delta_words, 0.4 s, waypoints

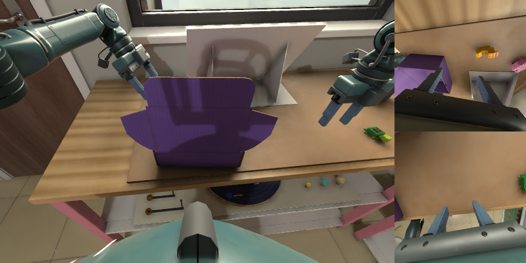R 371 318 353, -5 100 -2, 99 5 16, 56. L -145 309 496, 48 86 -16, 26 3 97, 80. Base. Head 0 46. Camera 428, 0 72 70, 100 0 0

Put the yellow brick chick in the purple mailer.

R right 144 up 3 away 10 tipaway 20 ccw 6 tipleft 3 L left 16 down 24 away 61 tipaway 2 ccw 28 tipleft 2 B500500500 E501499
